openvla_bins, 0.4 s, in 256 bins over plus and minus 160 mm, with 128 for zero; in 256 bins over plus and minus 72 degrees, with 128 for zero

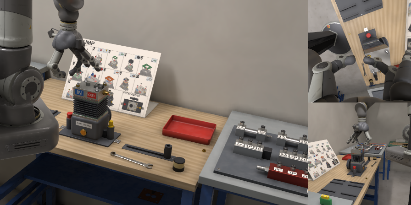R -320 -100 1601, -9 91 39, 65 -24 72, 20, tips 0 -23 158, 30 125 157, 0 20 160, -30 125 157. Base. Camera 1596, 9 -92 -39

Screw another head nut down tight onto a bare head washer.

105 132 119 122 192 154 33 128 128 128 128 128 128 128 128 128 128 128 128 128 128 128
